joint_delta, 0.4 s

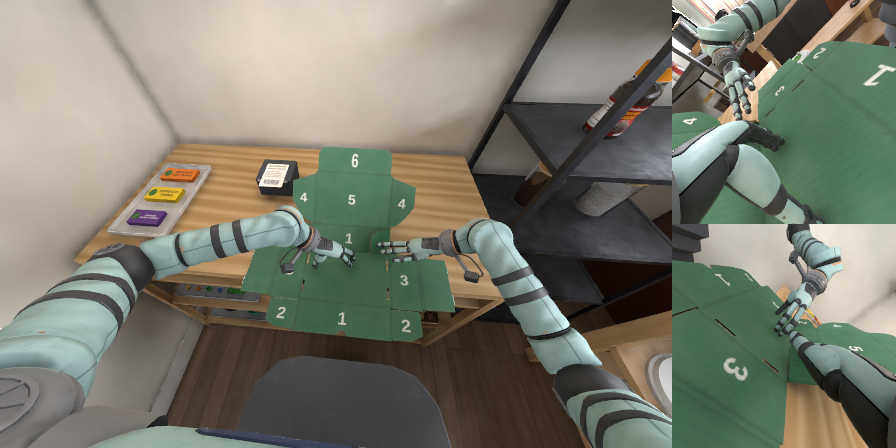R joints 23 33 -16 98 102 -88 -30, 443 -150 818, 4 20 -98, 18 96 21, 24, tips 46 87 62, 22 117 86, 4 130 85. L joints 49 45 -60 105 86 -57 -5, 415 52 813, 1 -3 -100, -17 98 -4, 81, tips 13 11 103, 18 -88 105, 4 -90 105. Torso joints 253. Base. Head 6 46. Camera 129 9 1372, 61 7 -79, 10 -99 -1

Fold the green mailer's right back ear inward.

R426572555550571486477501t500500500i500503496m499500499 L498493494488498499495492t500492502i500498499m500500501 B500500500 E500500
